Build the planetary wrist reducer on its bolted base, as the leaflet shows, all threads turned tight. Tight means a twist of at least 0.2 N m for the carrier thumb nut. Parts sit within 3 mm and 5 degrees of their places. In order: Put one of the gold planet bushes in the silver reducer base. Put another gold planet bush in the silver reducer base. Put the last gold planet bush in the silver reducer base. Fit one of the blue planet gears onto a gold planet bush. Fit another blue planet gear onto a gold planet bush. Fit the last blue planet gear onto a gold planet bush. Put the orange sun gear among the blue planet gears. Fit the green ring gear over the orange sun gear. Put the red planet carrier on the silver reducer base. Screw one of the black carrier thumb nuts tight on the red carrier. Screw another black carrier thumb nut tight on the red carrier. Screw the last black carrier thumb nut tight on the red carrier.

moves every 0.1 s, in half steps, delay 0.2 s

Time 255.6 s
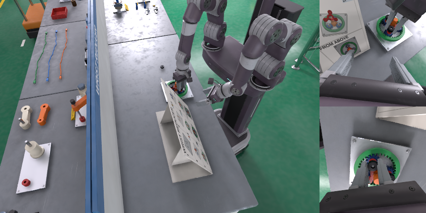C551 R518733474500600500411500454025e535609491 L541719441439571537552500586090e587610425

R503498503500516500500
R503498503500442500500
R502498501500428500500
R502500501500448500500
R500500500502462501500
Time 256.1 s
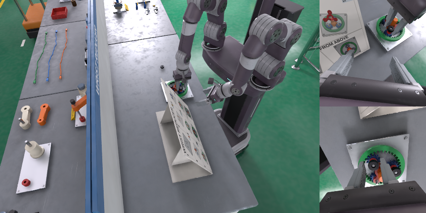C551 R518733474500600500404500472037e535609491 L541719441439571537552500586090e587610425

R502498501502464501500
R502498501500464500500
R502498501500458500500
R502498501500434500500
R502498501500408500500
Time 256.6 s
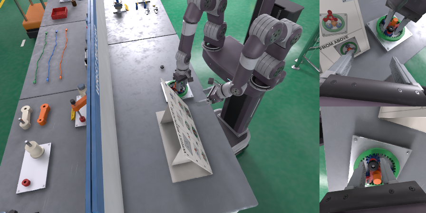C551 R518733474500600500421500439037e535609491 L541719441439571537552500586090e587610425

R502500501502394501500
R502500501502406501483
R502498501500480500500
R498498499497562500500
R498498499497602500500
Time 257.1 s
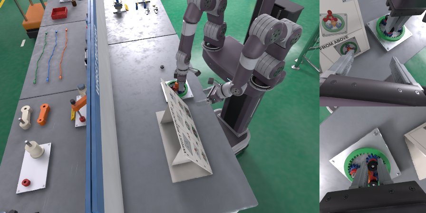C551 R519733474500600500485500401026e535609491 L541719441439571537552500586090e587610425

R500498500497610500500
R499498502498610499490
R500498503498610499500
R500498503499610502500
R502498504500598500512
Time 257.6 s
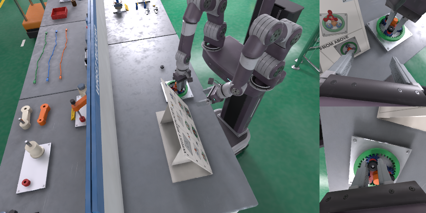C551 R518733474500600500412500453025e535609491 L541719441439571537552500586090e587610425

R503498503500548500500
R503498503499496502500
R502498501499470502500
R502498501500464500500
R502498501502462501500
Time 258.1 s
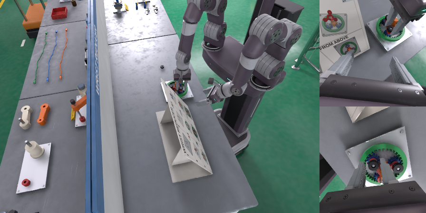C551 R518733474500600500400500496037e535609491 L541719441439571537552500586090e587610425

R502498501502458501500
R502498501500434500500
R502500501500406500500
R502500501502392501500
R502498501502392501500
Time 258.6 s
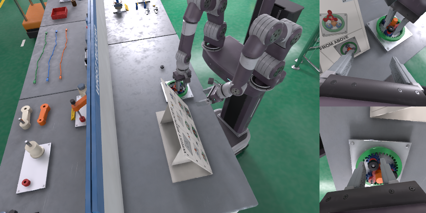C551 R518733474500600500414500449037e535609491 L541719441439571537552500586090e587610425

R500498500502390501500
R502498501502406501483
R502500501500480500500
R500498500498562499500
R498498499498602499492
